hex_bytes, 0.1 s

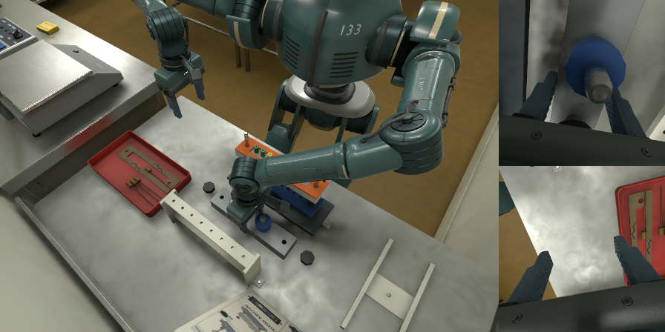R -187 506 574, 0 100 0, -63 0 -78, 74. L -36 699 333, 0 100 0, -63 0 -78, 56. Base. Camera 730, -5 81 59, 100 6 0

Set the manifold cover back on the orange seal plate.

80080080080080080054A800800800800800800955800800800
